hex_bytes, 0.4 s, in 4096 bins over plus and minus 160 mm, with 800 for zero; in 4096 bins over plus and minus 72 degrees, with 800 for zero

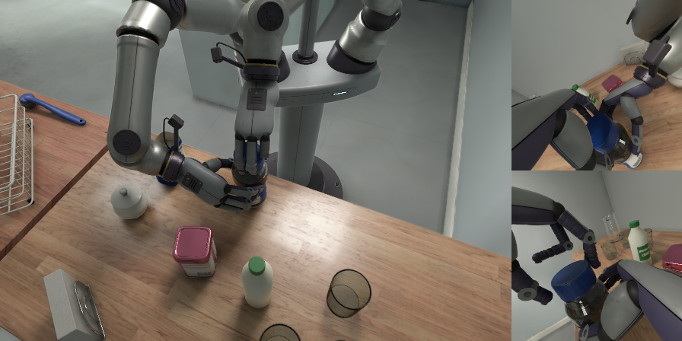R -31 569 418, 70 53 47, 52 6 -85, 67, tips 16 7 137, 26 92 138, 5 89 138, -15 84 134. L -21 493 424, 1 100 0, 12 0 99, 67, tips 17 -10 137, 27 -96 138, 6 -93 138, -11 -31 88. Camera 654, -2 79 61, 100 2 0

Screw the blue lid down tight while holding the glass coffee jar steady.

80080080080080080081380080080080080D8018008008007F380480380B7E37F58007FF80F6C28027C08008008008008007E9802800800800
